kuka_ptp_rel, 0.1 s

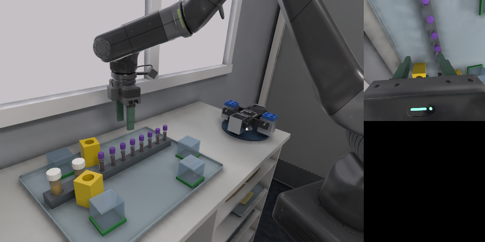R joints -49 52 61 0 67 -54, 515 429 953, 0 0 -100, -97 -22 0, 60. Torso joints 484. Base. Camera -130 561 1264, 81 -41 -42, -41 -91 8

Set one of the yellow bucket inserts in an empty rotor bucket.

PTP_REL {A1 -1.08, A2 2.28, A3 -4.21, A4 0.03, A5 1.92, A6 1.36}
